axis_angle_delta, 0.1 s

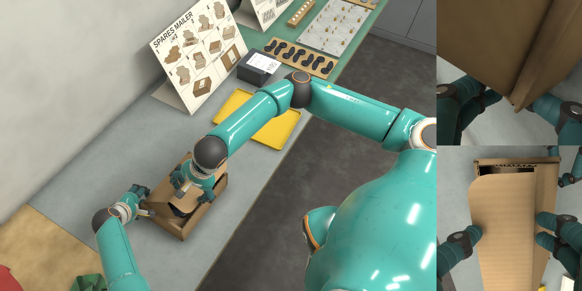R 486 80 980, 31 1 -95, 95 5 31, 54, tips 0 -36 145, 12 35 146, -12 35 147. L 641 130 845, 27 -66 -71, -27 65 -71, 8, tips 0 12 145, 12 -13 146, -12 -14 146. Base. Camera 96 469 1881, 37 -49 -79, -80 -60 -1

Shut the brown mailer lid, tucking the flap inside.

right position: -0.1 0.0 -2.5; rotation: 0.03 -1.00 0.00 7.9; gripper: 5.5; thumb: 0.0 -0.1 0.0; index: 0.0 0.0 0.0; middle: 0.0 0.0 0.0
left position: 0.0 0.0 0.0; gripper: 0.8; thumb: 0.0 0.1 0.0; index: 0.0 0.1 0.0; middle: 0.0 0.1 0.0
base: 0.0 0.0 0.0
